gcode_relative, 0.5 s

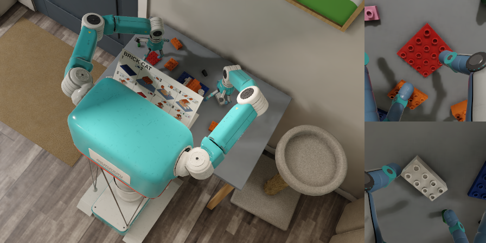R 534 -167 55, 0 0 -100, 55 84 0, 74, tips 0 -44 123, 96 0 108, 0 44 123, -93 0 111. L 528 237 56, 0 0 -100, 16 99 0, 46, tips 0 30 123, 92 0 112, 0 -30 123, -96 0 108. Base. Camera -399 -320 1732, 38 13 -92, 55 -83 11

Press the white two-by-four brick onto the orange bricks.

T1 G91 G1 X-0.4 Y0.4 Z-30.6 A-0.5 B0.0 C-0.6 S52.3
T1 M100 (thumb) 0.0 10.2 -0.2
T1 M100 (middle) 0.0 -12.6 -1.0
T2 G91 G1 X0.0 Y0.0 Z0.0 A0.0 B0.0 C0.0 S45.8
